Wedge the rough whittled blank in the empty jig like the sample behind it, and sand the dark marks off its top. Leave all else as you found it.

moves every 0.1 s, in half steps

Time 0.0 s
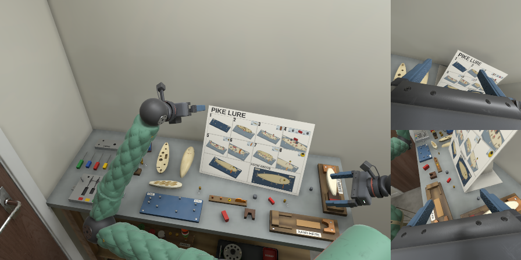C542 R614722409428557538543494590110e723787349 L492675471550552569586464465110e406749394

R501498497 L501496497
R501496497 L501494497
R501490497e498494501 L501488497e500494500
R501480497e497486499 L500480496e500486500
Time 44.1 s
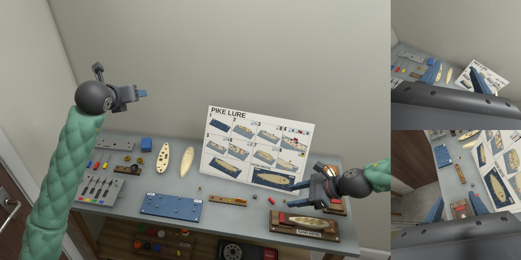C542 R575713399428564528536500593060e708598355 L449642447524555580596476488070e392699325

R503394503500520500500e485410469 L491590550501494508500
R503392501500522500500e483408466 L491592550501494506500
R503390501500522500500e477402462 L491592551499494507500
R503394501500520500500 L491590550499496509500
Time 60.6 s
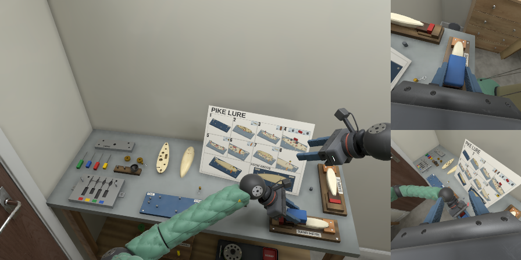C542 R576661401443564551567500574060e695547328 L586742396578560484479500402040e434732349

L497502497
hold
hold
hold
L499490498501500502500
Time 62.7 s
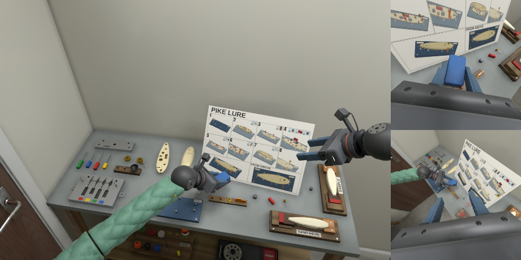C542 R576661401443564551567500574060e695547327 L519737438564561547559499419040e396706324

L403498552501466502500
L402498555501466502500
L401498559500466500500
L406498560500466500500
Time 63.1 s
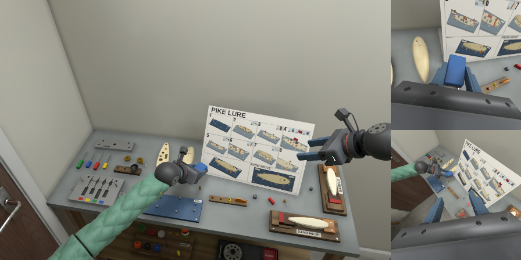C542 R576661401443564551567500574060e695547327 L497738452550562561578499437040e392703318

L407498561500466500500
L412498564501468502500
L411496566501468502500
L414496569501468502500
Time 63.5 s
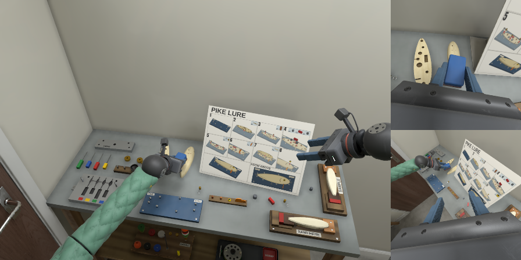C542 R576661401443564551567500574060e695547327 L476738466533562571591499458040e394707317

L417498570500470500500
L416496573500470500500
L417496575501468502500e538530543
L421496575501470502500
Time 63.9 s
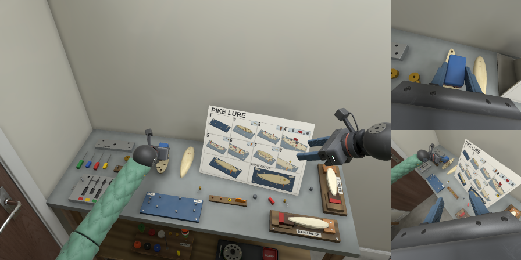C542 R576661401443564551567500574060e695547327 L457738483516562577598500480040e400713323

L424496576501472502500
L426496577501472502500
L428500576500472500500
L444520563500476500500
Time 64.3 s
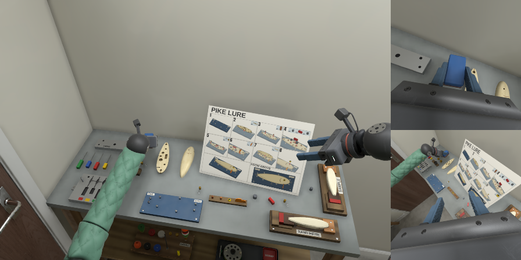C542 R576661401443564551567500574060e695547327 L440739500500562578600499500040e408717333

L460542545501482502500
L480552524501490502500
L496550506
L504540498
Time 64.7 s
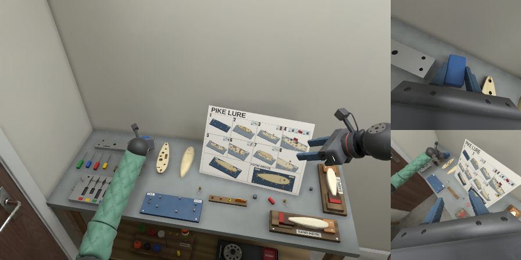C542 R576661401443564551567500574060e695547327 L436751505495562578600500506040e415723337

L504520498
L504506498
hold
hold
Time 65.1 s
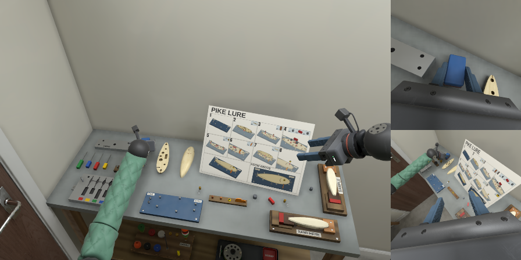C542 R576661401443564551567500574060e695547327 L436752505495562579600500506040e416724337

L502498499500500500500
hold
hold
hold
L501494497
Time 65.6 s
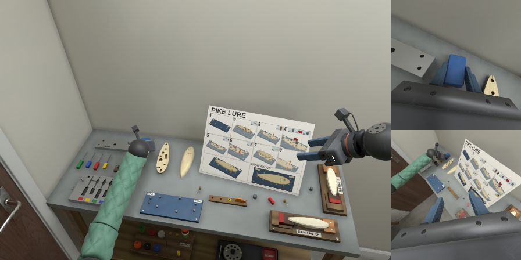C542 R576661401443564551567500574060e695547327 L436752505495562579600500506040e416724337

hold
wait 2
L503494497500500500517
hold
hold
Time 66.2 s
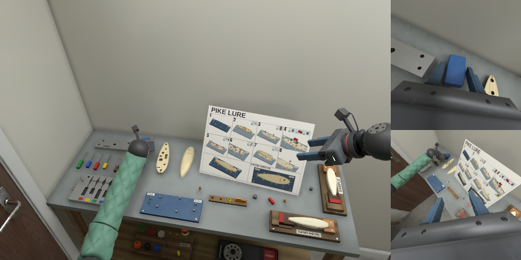C542 R576661401443564551567500574060e695547327 L436752505495562579600500506057e416724337

L501496497
hold
L501494497
L502490495
L503476492
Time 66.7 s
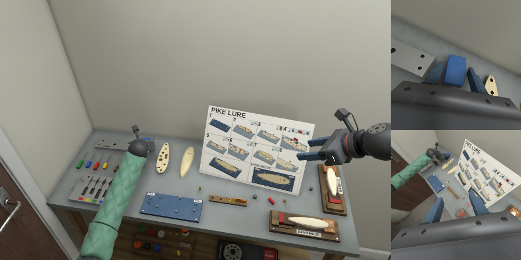C542 R576661401443564551567500574060e695547327 L436751505495562578600500506057e416723337

L503456488
L503440477
L502432460
L504434442
